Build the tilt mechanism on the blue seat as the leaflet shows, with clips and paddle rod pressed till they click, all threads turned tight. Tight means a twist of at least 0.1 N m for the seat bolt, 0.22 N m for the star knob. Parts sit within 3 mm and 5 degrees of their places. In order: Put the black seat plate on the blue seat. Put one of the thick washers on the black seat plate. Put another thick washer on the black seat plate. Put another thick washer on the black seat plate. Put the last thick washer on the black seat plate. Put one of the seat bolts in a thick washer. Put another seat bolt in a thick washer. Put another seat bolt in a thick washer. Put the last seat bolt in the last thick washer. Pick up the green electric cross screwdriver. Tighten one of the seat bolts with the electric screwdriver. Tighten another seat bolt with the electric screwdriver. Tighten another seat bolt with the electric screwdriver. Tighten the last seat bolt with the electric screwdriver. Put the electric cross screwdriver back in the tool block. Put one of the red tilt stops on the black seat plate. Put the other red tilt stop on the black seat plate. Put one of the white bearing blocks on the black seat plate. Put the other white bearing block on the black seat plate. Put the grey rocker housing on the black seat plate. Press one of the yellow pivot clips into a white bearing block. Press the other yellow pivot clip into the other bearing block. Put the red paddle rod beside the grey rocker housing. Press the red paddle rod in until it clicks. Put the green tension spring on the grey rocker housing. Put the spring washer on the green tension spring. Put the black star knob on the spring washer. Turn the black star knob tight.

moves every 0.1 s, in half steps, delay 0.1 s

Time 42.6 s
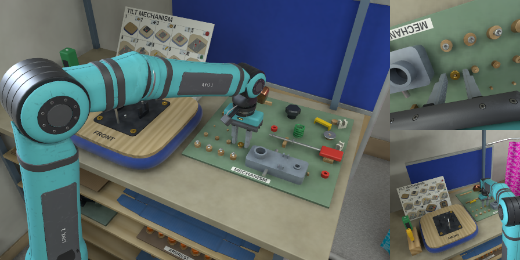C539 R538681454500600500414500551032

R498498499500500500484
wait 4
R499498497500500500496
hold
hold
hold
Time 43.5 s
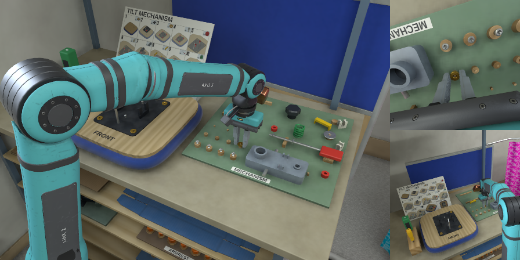C539 R538682454500600500414500551019

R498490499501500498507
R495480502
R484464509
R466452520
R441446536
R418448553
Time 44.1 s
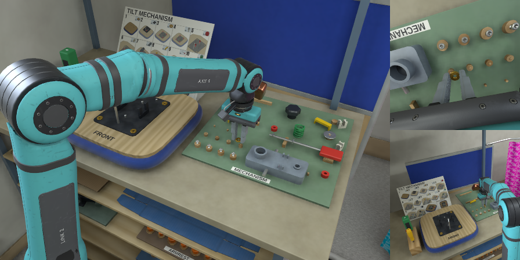C539 R534676457501600500414501551019

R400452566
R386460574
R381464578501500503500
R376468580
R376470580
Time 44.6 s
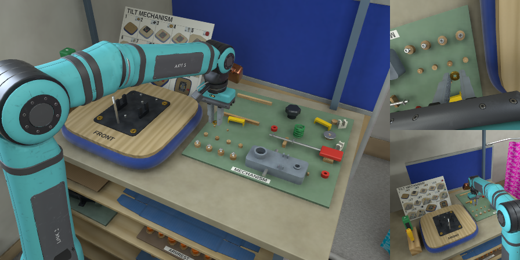C539 R514668471501600500414501551019

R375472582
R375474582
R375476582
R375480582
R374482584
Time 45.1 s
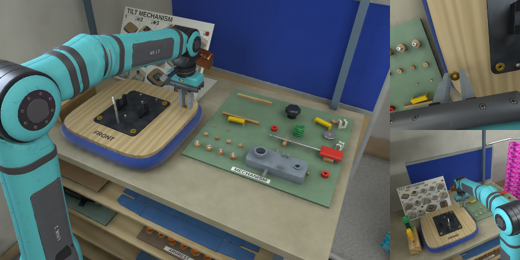C539 R492664485500600500414500551019

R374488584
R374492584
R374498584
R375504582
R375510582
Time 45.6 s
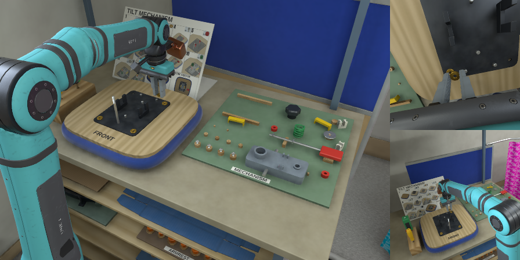C539 R466663503500600500414500551019

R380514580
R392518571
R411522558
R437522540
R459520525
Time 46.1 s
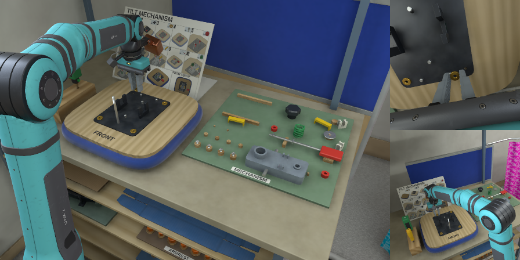C539 R446667516500600500414500551019

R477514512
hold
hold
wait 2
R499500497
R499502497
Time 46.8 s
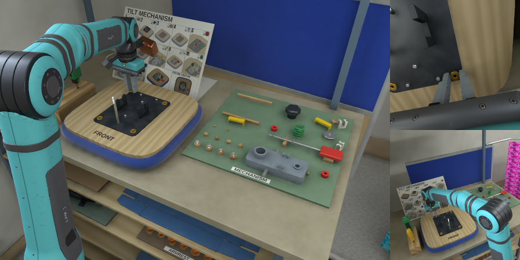C539 R443669518500600500414500551019

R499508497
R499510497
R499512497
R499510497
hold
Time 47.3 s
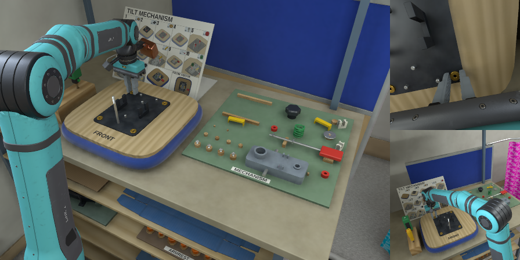C539 R444671518500600500414500551019

hold
hold
R499500497500500500510
R499500497500500500508
hold
hold
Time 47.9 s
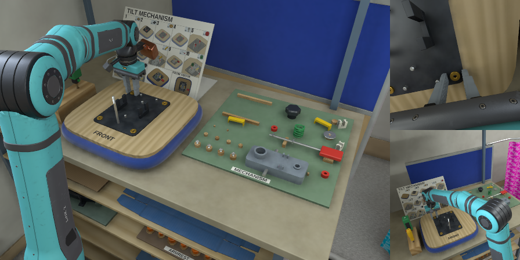C539 R444672518500600500414500551027

R498494499
R498486499
R502470496
R509452489
R524442477
R546442462
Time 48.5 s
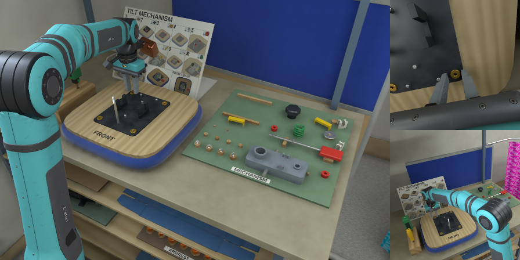C539 R444669518500600500414500551027

R569456445
R590474428
R604488416
R611498406
R611502402
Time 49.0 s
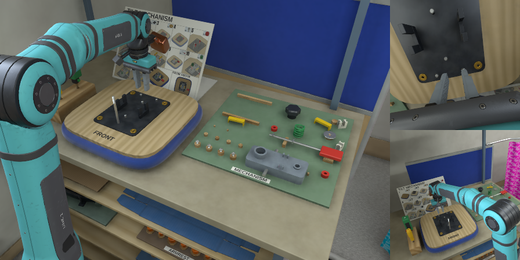C539 R459661506499600500414499551027

R610506396
R606508394
R602512390
R599516388
R594520383
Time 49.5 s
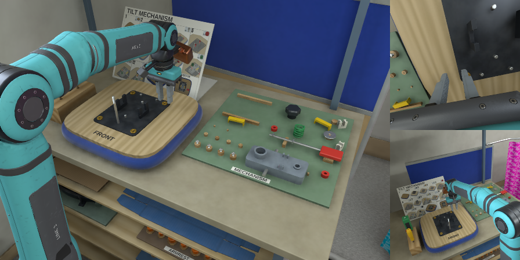C539 R480663487499600500414499551027

R591526381
R586528381
R578530388
R566534402
R550532422499500497500
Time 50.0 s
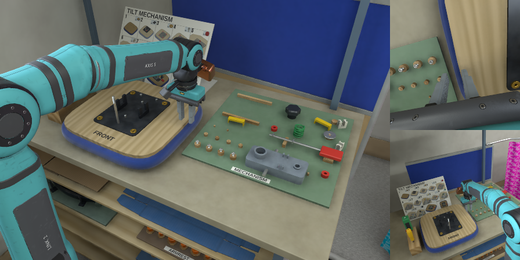C539 R498669465499600500414499551027

R533528448
R519520469
hold
hold
hold
